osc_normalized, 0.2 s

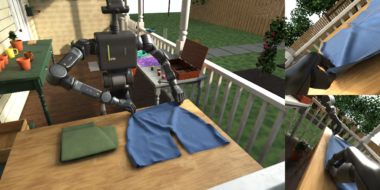R 322 12 22, 3 34 -94, 8 93 35, 0, tips 15 54 119, 28 55 125, 2 59 126, -13 51 122, -28 52 109. L 327 365 23, 34 0 -94, -94 0 -34, 0, tips 15 -49 121, 23 -58 127, 5 -58 126, -13 -50 122, -28 -52 109. Base. Camera 1336 -247 756, -82 28 -50, 32 95 0

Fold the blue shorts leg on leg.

[0.000, 0.000, 0.000, 0.000, 0.000, 0.000, 1.00, 0.000, 0.000, 0.000, 0.000, 0.000, 0.000, 0.000, 0.000, 0.000, 0.000, 0.000, 0.000, 0.000, 0.000, 0.000, 0.013, 0.001, 0.000, 0.000, 0.000, 0.000, 1.00, -0.021, 0.139, 0.087, 0.011, -0.089, 0.050, -0.001, -0.038, 0.023, 0.000, -0.032, 0.000, -0.004, -0.026, 0.000, 0.000, 0.000, 0.000]
